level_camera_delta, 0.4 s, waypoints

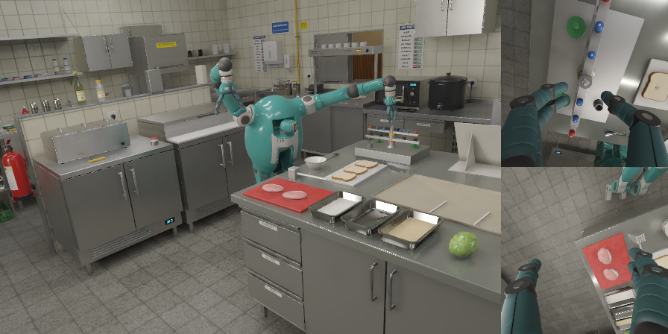R -141 350 2042, 0 100 0, 92 0 40, 126, tips 0 -75 146, 12 74 147, -12 74 147. L 845 553 2393, 7 100 -2, -61 3 -79, 48, tips 0 33 145, 12 -32 147, -12 -32 147. Base. Camera 792, -3 32 95, 100 9 0

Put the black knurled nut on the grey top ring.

R500500500i500500500m500500500 L500500500500500500501t500500500i500500500m500500500 B502492500
